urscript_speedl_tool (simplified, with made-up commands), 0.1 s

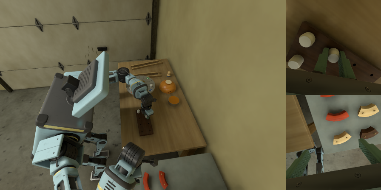R -37 744 184, 1 100 0, 15 0 -99, 110. L 28 936 617, 1 100 0, 51 0 -86, 23. Base. Camera 1769, 0 74 67, 100 0 0

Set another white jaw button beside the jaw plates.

right: speedl(in_tool([0.000, 0.000, 0.000, 0.00, 0.00, 0.00]), a=5)
right: rq_move(0)
left: speedl(in_tool([0.025, -0.033, -0.157, 0.00, 0.00, 0.00]), a=5)
left: rq_move(252)
set_base([0.000, 0.000, 0.00])
